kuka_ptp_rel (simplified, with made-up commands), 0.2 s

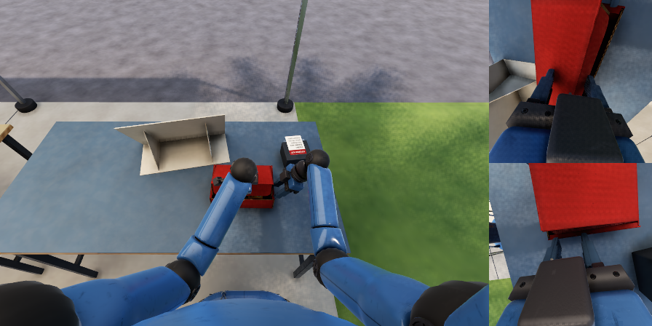R joints 3 15 85 29 -100 -88, 527 -133 865, 1 47 -88, 100 0 1, 41. L joints -30 13 98 -10 -93 -63, 528 -1 912, 36 -1 -93, -93 2 -36, 61. Torso joints 717. Base. Head 0 54. Camera 98 -1 1634, 59 0 -81, 0 -100 0

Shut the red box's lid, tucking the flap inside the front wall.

R: GRIP(42.3)
L: PTP_REL {A1 -1.20, A2 -3.19, A3 1.31, A4 -2.31, A5 5.51, A6 1.57}
L: GRIP(60.4)
